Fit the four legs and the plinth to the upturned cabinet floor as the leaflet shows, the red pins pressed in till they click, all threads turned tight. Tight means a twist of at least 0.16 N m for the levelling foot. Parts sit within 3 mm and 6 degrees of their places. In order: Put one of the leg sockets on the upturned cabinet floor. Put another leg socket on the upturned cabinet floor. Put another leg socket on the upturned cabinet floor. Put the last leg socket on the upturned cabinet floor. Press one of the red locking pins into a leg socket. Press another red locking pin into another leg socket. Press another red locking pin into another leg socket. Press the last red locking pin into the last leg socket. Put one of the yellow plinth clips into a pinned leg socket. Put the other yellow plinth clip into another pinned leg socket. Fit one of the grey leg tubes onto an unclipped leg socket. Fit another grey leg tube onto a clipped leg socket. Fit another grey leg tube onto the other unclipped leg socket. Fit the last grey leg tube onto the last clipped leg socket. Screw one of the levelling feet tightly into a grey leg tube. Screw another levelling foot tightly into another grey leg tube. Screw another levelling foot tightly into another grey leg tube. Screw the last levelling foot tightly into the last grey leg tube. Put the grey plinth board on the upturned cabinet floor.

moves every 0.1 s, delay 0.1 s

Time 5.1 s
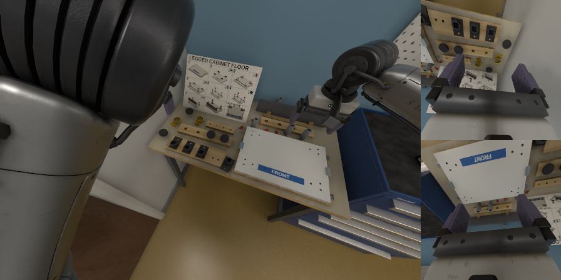C555 R578579324500600500406500535094e611544250 L454584349500600500406500535094e483505280 E521555

hold
L502505496498500499500
L504514490494499498500
L508529479488497496500
L512544467482496494500e499514515
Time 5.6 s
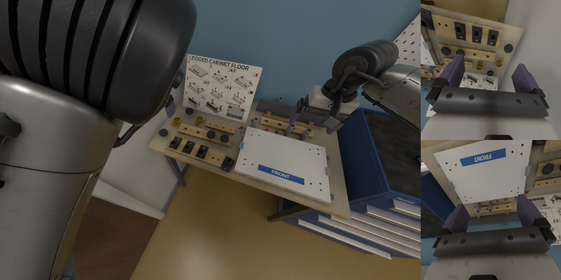C555 R578579324500600500406500535094e611544250 L456588346502600494406504534094e484506280 E521555

L514553457477495492500e497518520
L514555451475494492500
L514555449474493492500e507533524
L514554447474492493500e513543523
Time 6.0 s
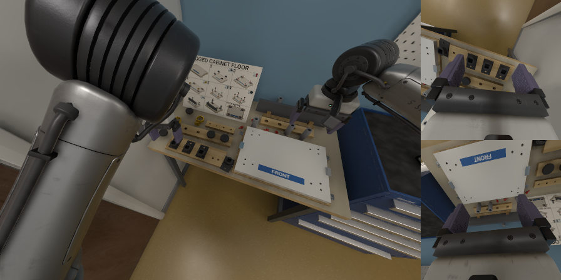C555 R578579324500600500406500535094e611544250 L461610327515592463405524522094e483513288 E521555

L512552445474492494500e515550521
L508550444474492495500e515555519
R497501496500501500500 L504549445476492496500e512560518
R493504490500502500500 L501550446478492497500e510564515
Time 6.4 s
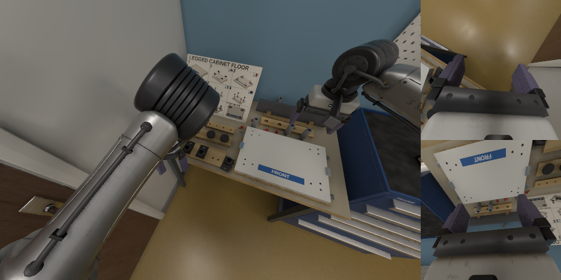C555 R577579323500600500407500536094e611544250 L466635301529567431407537496094e491540299 E521555

R486510479500505500500 L496551447480494499500e506567512
R478516466500508500500 L490552448482496501500e503569508
R472519457500511500500 L484553450485499503500e500569503
R469521452500512500500 L479553452489502504500e497567499
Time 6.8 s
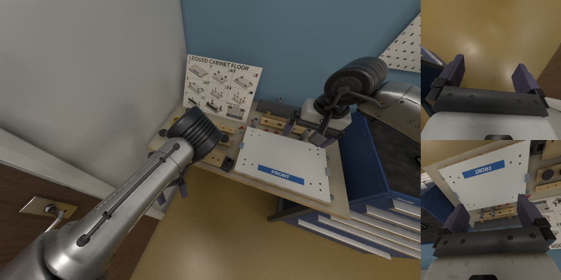C555 R569585310500600500411500546094e616545244 L462658279534546418408532480094e492570303 E521555

R467522450500512501500 L473554455492506504500
R466522450499512501500 L469553457494509504500
R468520452499512501500 L465552460496512504500
R470520455499511500500e502500498 L461553463498515504500
